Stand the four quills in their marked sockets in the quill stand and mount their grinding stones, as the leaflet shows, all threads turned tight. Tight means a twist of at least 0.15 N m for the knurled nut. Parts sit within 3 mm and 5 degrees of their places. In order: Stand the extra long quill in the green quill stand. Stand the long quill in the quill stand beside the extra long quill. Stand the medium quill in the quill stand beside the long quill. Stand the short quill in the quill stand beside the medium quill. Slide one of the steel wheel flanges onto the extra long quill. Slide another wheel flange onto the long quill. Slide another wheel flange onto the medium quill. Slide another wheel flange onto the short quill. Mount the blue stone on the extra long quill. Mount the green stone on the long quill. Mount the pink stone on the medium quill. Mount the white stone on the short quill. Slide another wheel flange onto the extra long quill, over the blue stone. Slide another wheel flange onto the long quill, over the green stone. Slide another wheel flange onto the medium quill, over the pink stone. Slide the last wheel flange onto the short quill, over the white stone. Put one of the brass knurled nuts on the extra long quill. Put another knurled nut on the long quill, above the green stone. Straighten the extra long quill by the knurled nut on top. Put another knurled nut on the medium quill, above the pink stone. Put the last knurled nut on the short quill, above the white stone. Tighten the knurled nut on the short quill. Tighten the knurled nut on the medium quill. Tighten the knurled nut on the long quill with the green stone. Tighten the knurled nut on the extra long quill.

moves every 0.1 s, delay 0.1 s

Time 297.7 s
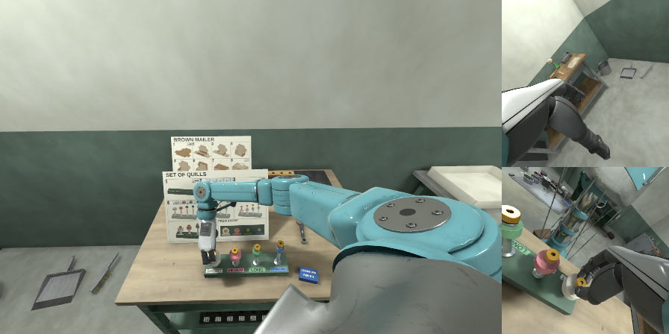C536 R467654335501600501484501401013t514533623i524561625m506561624e527583335 L365576198499600501597501475096t515512623i521394624m504394625e420512127 E454536

R501501500500554501500
R500501499500553501500
R500501499500550501500
R500501498500546501500e531504491
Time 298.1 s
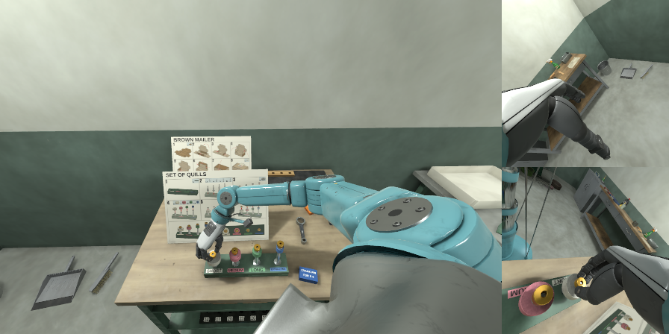C536 R467654335501600500413501450013t514532623i524561625m506561624e553582335 L365577198499600501597501475096t515512623i521394624m504394625e420512127 E454536

R500501498500543501500e525514484
R500501498500542501500
R500501499500543500500
R499501499500547500500
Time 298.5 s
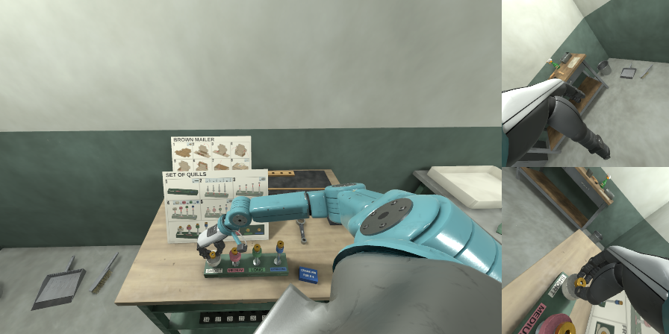C536 R467654335500600500401500511013t514533623i524561625m506561624e561589327 L365577198499600501597501475096t515512623i521394624m504394625e420512127 E454536

R499501499501551500500
R500500500501554500500
R500500500501555500500
R499501500501555499500
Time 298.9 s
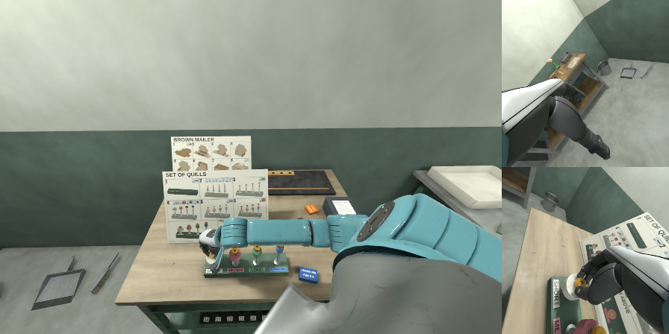C536 R467654335500600499428500569013t514533623i524561625m506561624e558601316 L365576198499600501597501475096t515512623i521394624m504394625e420512127 E454536

R499500499500555499500
R500500499500555499500e448518467
R500501499500554499500
R499500499500554499500
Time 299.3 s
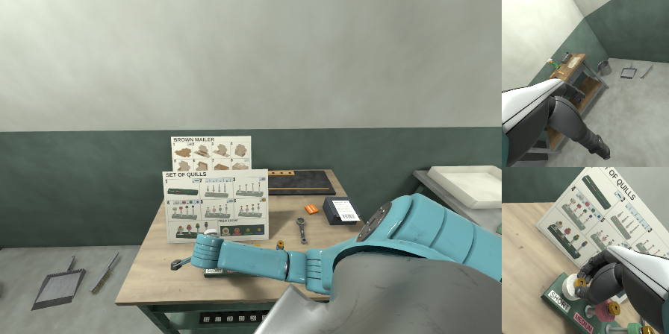C536 R467654336499600500509501600013t514533623i524561625m506561624e535613297 L365576198499600501597501475096t515512623i521394624m504394625e420512127 E454536

R499500498500550498500
R499500497500532498500
hold
hold
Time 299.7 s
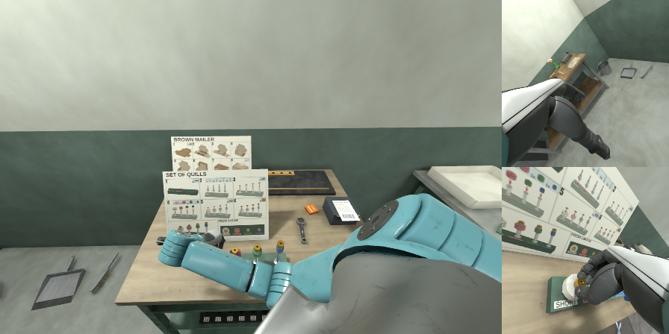C536 R467654335500600500562500578013t514533623i524561625m506561624e520612291 L365576198499600501597501475096t515512623i521394624m504394625e420512127 E454536

R500500499500500500500t505514496i499492497
hold
Rt503511497i499494498m499495498
R499500500500499500500t500504499i499498499m500498499
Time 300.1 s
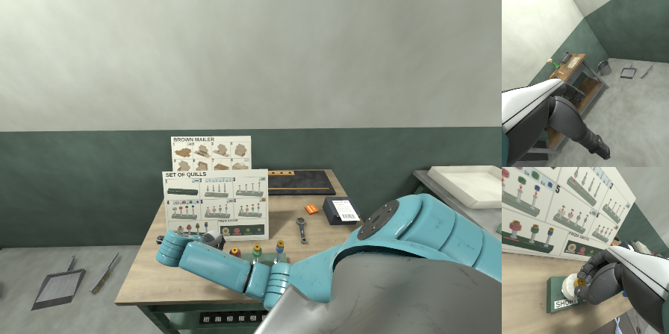C536 R467654335500600500563500578013t515532623i524560625m506561624e520612291 L365576198499600501597501475096t515512623i521394624m504394625e420512127 E454536

R500500500500497500500t499500500i499501500m500501500
R500500500500493500500t500499500i499501500m501502500e508500506
R500500500500486500500t500499500i500502500m500502500
R500500501500471500500
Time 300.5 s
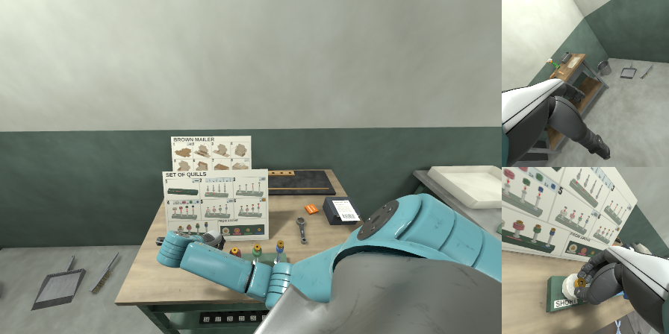C536 R467654335500600500556500583017t514530624i524562625m507563625e523613293 L365576198499600501597501475096t515512623i521394624m504394625e420512127 E454536

R500500501500456500500
R500500500500449500500t500500499
R501500500500448500500t500500499e552490529
R500500500500447500500
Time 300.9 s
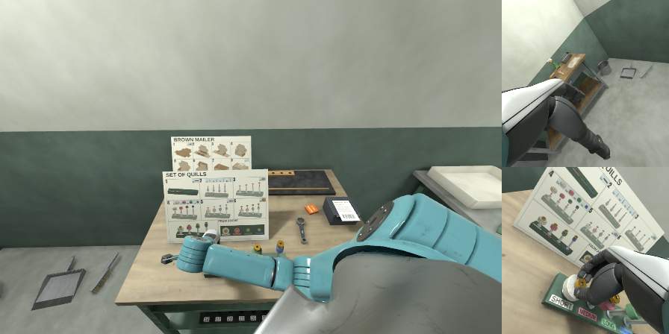C536 R466654335500600501497499600019t514530623i524564625m506564625e543612301 L365577198499600501597501475096t515512623i521394624m504394625e420512127 E454536

R500500500499447500500
R500500500499447500500
R500500500499447501500
R500499500499447501500t500501500
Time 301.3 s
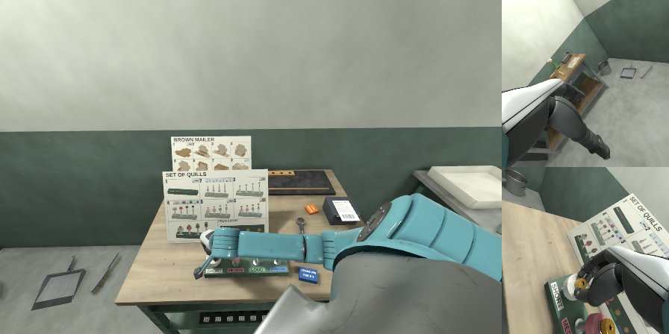C536 R467655335501600501427500569019t514530623i524564625m506564625e559601316 L365577198499600501597501475096t515512623i521394624m504394625e420512127 E454536

R500499501499448500500
R500499502499453500500e497461538
R500499502499458501500
R500499503499460501500t500501500
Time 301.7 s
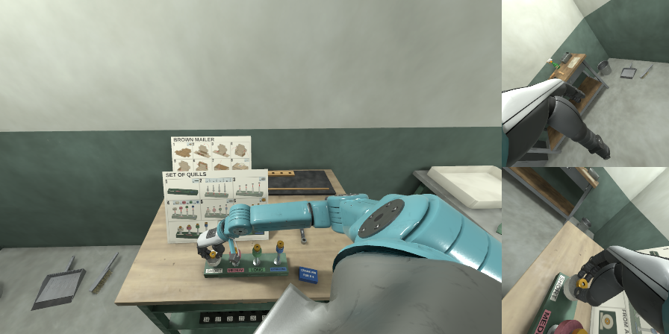C536 R467655334501600501400501503019t514530623i524564625m506564625e559585331 L365576198499600501597501475096t515512623i521394624m504394625e420512127 E454536

R500499502499460500500
R499499501499460500500
R498498500499472501500
Rt500501500
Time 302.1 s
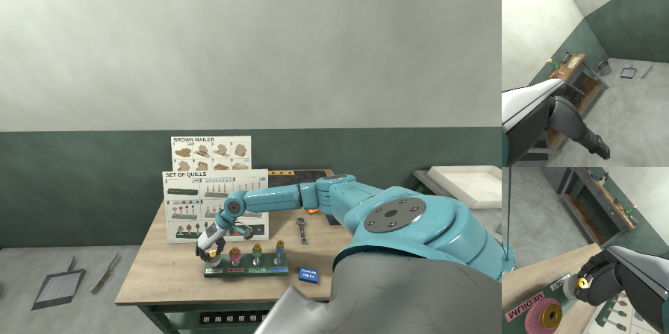C536 R467655335501600501411501454019t514530623i524564625m506564625e552583335 L365576198499600501597501475096t515512623i521394624m504394625e420512127 E454536

R500500500500498500500
hold
hold
Rt500497501i500499500
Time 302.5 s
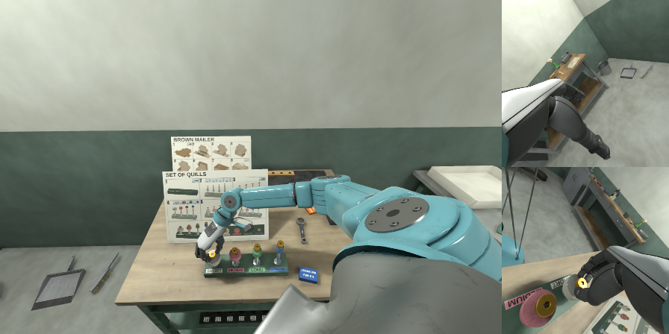C536 R467654335500600500416500445018t514530623i524564625m506564625e550583335 L365576198499600501597501475096t515512623i521394624m504394625e420512127 E454536

R500500500500501500500i500496500m500496500
R500500500500503500500t501497501m500496501
R500500501500507500500i500497500
R500500500500521499500t501509498i499497499m500499499
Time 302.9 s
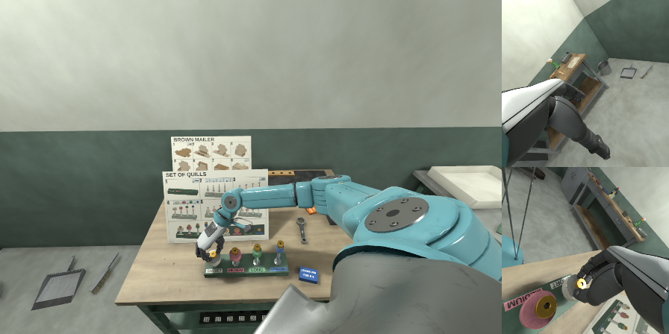C536 R467654335500600500414500449018t515527624i524560625m506560626e551583335 L365576198499600501597501475096t515512623i521394624m504394625e420512127 E454536

R501501500500535499500t502518495i499494497m500495496e522508489
R500500500500534501500t502524492i498490496m499492495e522515484
R500499500500522502500t503521493m499490495
R499498501500512501500t503517495i498492497m500491496
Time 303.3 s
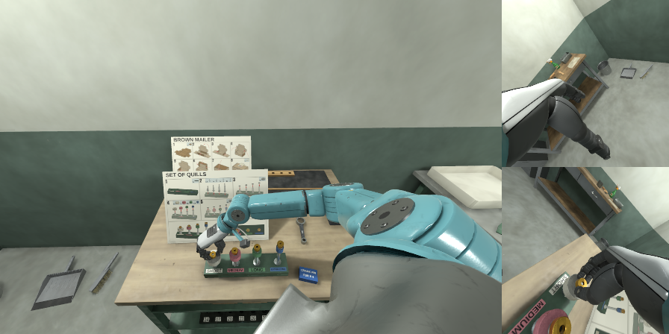C536 R467654335500600500401500487013t514532623i524559624m506561624e557586331 L365576198499600501597501475096t515512623i521394624m504394625e420512127 E454536

R499499501500508500500t503512496i499494498m500492497
R499499500500507500500
R500499500500507500500t503513496
R500499500500510500500m500493497
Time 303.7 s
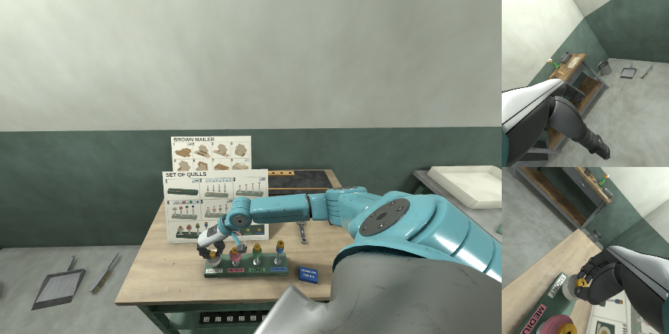C536 R467654335500600500400500501014t515532623i524559625m506561625e560588329 L365576198499600501597501475096t515512623i521394624m504394625e420512127 E454536

R500499500500515500500
R500499499500519500500
R500499500501521500500
R500500500501521500500
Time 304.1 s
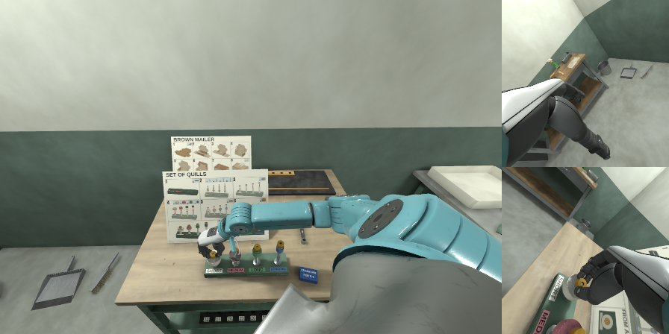C536 R467654335500600500403500526014t515531624i524559625m507561625e561592325 L365576198499600501597501475096t515512623i521394624m504394625e420512127 E454536

R500500500500521500500
R500499500500521500500
R500499500500521500500
R500500500500521500500
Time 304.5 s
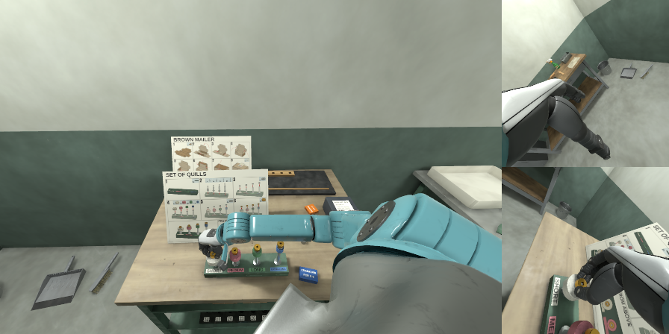C536 R467654335500600500416500554014t514532623i524559625m507561625e560599318 L365576198499600501597501475096t515512623i521394624m504394625e420512127 E454536

R500500500501521500500
R500499499501521500500
R500499499500521500500
R500500500500520500500
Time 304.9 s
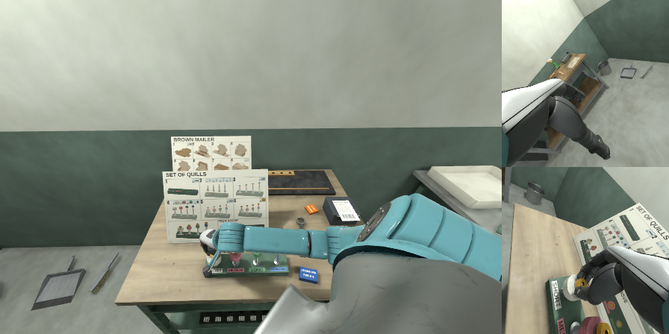C536 R467654335500600500437500577014t514532623i524559624m507561625e556605310 L365576198499600501597501475096t515512623i521394624m504394625e420512127 E454536

R500500500500520499500t504516495i498493498m499491496
R500500500500521499500t505518494i498492497m499490495
R500500500500521500500t505520493i498491497m499489495
R500500500501521500500
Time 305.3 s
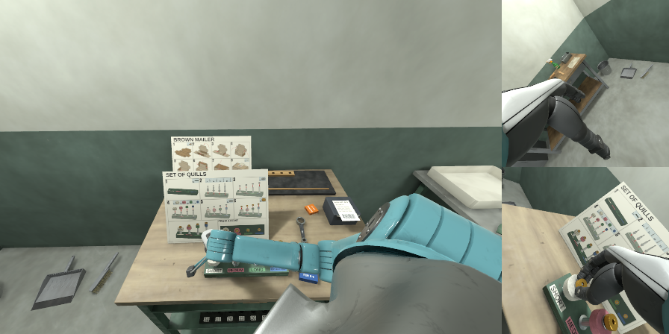C536 R467654335500600500463500593013t514532623i523558624m507561625e549610303 L365576198499600501597501475096t515512623i521394624m504394625e420512127 E454536

R500499499501521500500t506520493i499492497
R500499499500521499500e480505490
R500500500500521499500
R500500500500518500500
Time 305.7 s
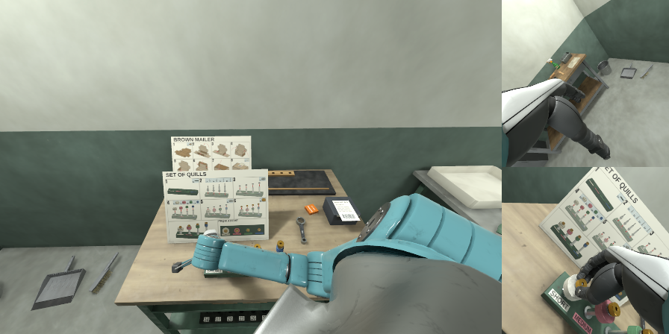C536 R467654335500600500493500600012t513532623i524557624m506562625e541613298 L365576198499600501597501475096t515512623i521394624m504394625e420512127 E454536

R500499500500512500500
R500499500500508500500
R500500500500498500500
hold
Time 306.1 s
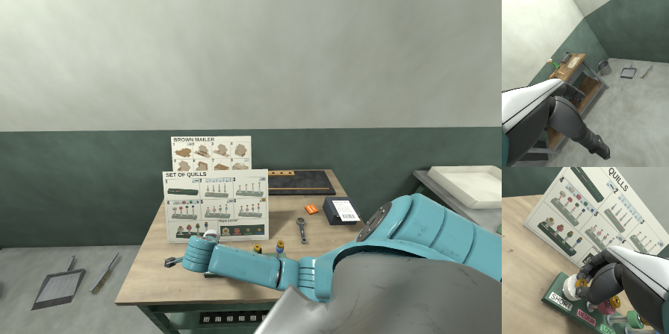C536 R467654335500600500503500600012t513533623i524557624m506562625e538613296 L365577198499600501597501475096t515512623i521394624m504394625e420512127 E454536

R501500500500498500500t508519493m499488495
hold
hold
R500500500500499500500t506514496i498495498m500492497
R500500500500497500500t502504499i499498499m500498499
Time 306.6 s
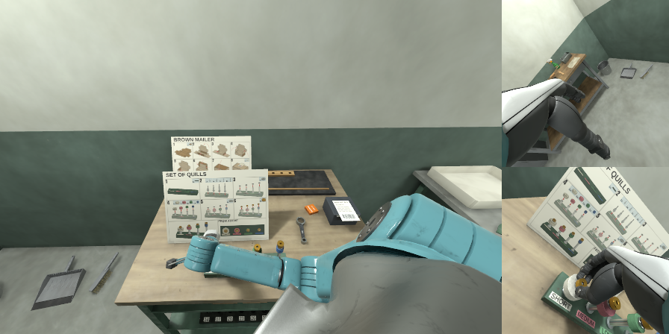C536 R467654335500600500500500600012t513533623i524557624m506561625e539613297 L365577198499600501597501475096t515512623i521394624m504394625e420512127 E454536

R500499500500493500500t500499500i500501500m500501500
R501499500500488500500t500499500i500501500m500501500
R501499500500481500500t500498500i500502500m500502500
R500499499500475500500
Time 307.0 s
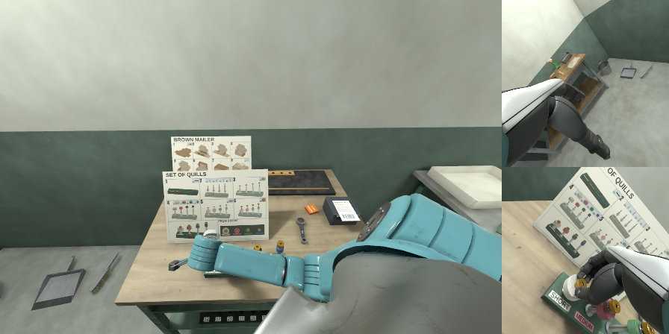C536 R467654335500600500486500599016t513530624i524559625m506563625e544612300 L365577198499600501597501475096t515512623i521394624m504394625e420512127 E454536

R500500500500472500500
R500500500500473500500e524487522
R500500500500482500500
hold
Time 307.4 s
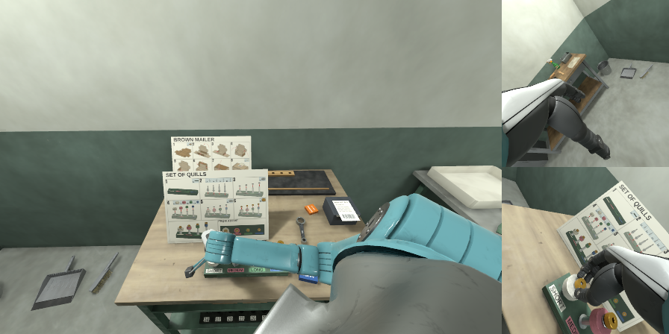C536 R467654335500600501451500587019t513529623i524561625m506564625e553608307 L365576198499600501597501475096t515512623i521394624m504394625e420512127 E454536

hold
hold
hold
Rt502501500i500502500m501498500
R500500500499501500500t502503501i499502501m501496500
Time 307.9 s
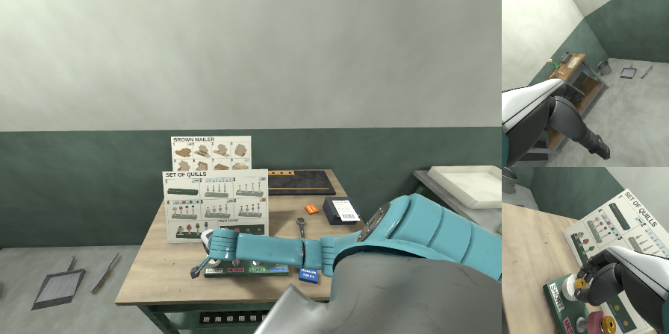C536 R467654335500600500448500586019t513529624i524561625m506564625e553608307 L365576198499600501597501475096t515512623i521394624m504394625e420512127 E454536

R500500500499502500500m500495500
R500500500500504500500t501498500i500501500m500495500
R500500500500511500500t502507498i500496499m499497498
R500500500500518500500t502518494i499492497m499493496
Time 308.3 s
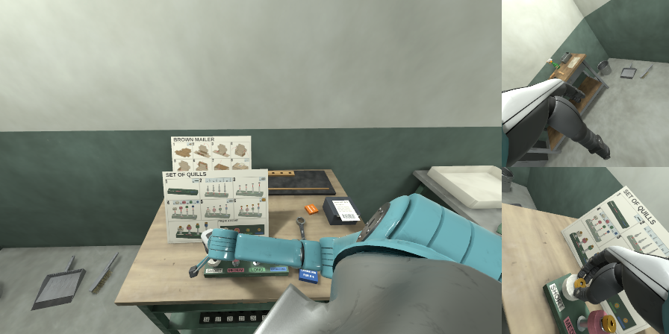C536 R467654335500600500455500590017t514529624i524562625m506561626e551609305 L365576198499600501597501475096t515512623i521394624m504394625e420512127 E454536

R500500499500522500500t503527490i498488496m499490494
R500500500501522500500t503526490i498489496m500488494
R499500500501522500500t504522492i498490497m500489495
R500500500500522500500t504519493i498491497
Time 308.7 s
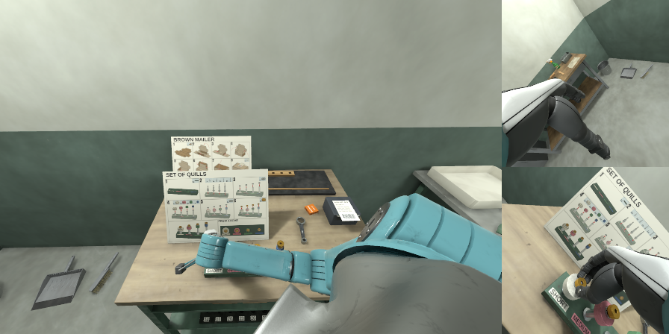C536 R467654335500600500486500599012t512533623i524560624m506561625e543613299 L365576198499600501597501475096t515512623i521394624m504394625e420512127 E454536

R500500500500522500500t505516495i499494498m499491496
R500500500500522499500t507519493i498493497m499489495
R500500500500523499500t508521492i498492497m499488495
R501500500500523500500t509524491i498491497m500487494e477499493
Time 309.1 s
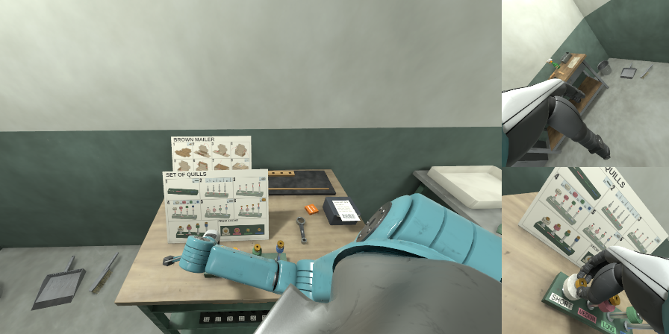C536 R467654335500600500519500598011t510534623i524559624m506561625e533614293 L365576198499600501597501475096t515512623i521394624m504394625e420512127 E454536

R501500500500522500500
R501500500500522500500t510523491m499486494
R500500500500523500500
R500500500500521499500
